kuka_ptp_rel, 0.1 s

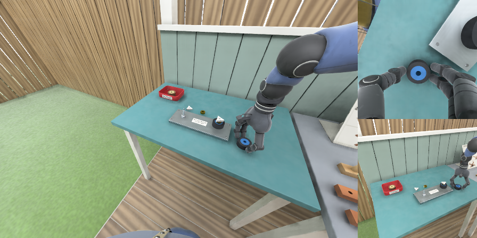R joints 134 43 -122 137 -68 21 165, 527 -207 28, 0 -1 -100, 97 26 0, 57, tips 0 -39 177, 15 41 178, -15 40 179. Torso joints 449. Camera 137 12 454, 74 16 -65, 20 -98 0

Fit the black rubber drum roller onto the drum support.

GRIP(42.9)
SET_index({index_x 0.0, index_y -2.2, index_z 0.0})
SET_middle({middle_x 0.0, middle_y -2.5, middle_z 0.0})
